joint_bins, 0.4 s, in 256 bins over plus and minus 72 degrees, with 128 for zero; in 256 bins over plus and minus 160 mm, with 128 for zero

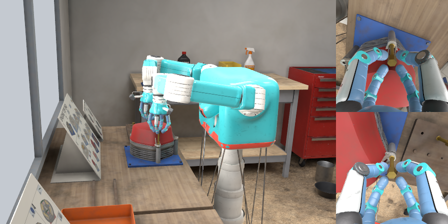R joints 87 53 -71 118 97 -89 -157, 382 -147 981, 0 0 -100, -49 -87 0, 22, tips 0 -18 123, 18 0 123, 0 18 123, -18 0 123. L joints 97 39 -79 112 -81 83 158, 366 61 982, 1 0 -100, 42 91 0, 23, tips 0 18 123, 18 0 123, 0 -18 123, -18 0 123. Torso joints 427. Base. Camera 600 1528 1469, -18 -95 -26, -98 17 3

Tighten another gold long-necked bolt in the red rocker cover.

128 128 128 128 128 128 130 31 128 132 128 125 128 128 128 125 128 131 128 128 128 128 128 128 128 128 127 30 128 125 128 124 128 128 128 131 128 131 128 128 128 128 128 128
